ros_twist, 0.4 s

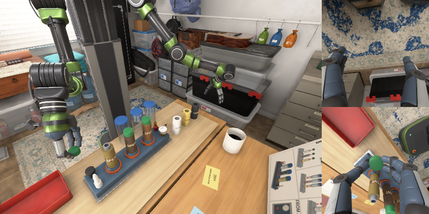R 600 -322 993, 0 0 -100, -92 40 -1, 26, tips 0 -22 145, 12 21 146, -12 22 147. L 441 593 791, 0 0 -100, -100 0 0, 126, tips 0 75 145, 12 -74 147, -12 -74 147. Base. Camera 1014 -248 1383, -68 44 -59, 55 84 -1

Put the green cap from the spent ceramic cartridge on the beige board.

right_twist: {linear: {x: -0.027, y: -0.045, z: -0.177}, angular: {x: 0.01, y: 0.00, z: -0.15}}
right_gripper: {position: 0.012}
right_thumb: {thumb_x: 0.000, thumb_y: 0.000, thumb_z: 0.000}
right_index: {index_x: 0.000, index_y: 0.000, index_z: 0.000}
right_middle: {middle_x: 0.000, middle_y: 0.000, middle_z: 0.000}
left_twist: {linear: {x: 0.000, y: 0.000, z: 0.000}, angular: {x: 0.00, y: 0.00, z: 0.00}}
left_gripper: {position: 0.126}
left_thumb: {thumb_x: 0.000, thumb_y: 0.000, thumb_z: 0.000}
left_index: {index_x: 0.000, index_y: 0.000, index_z: 0.000}
left_middle: {middle_x: 0.000, middle_y: 0.000, middle_z: 0.000}
cmd_vel: {linear: {x: 0.000, y: 0.000}, angular: {z: 0.000}}
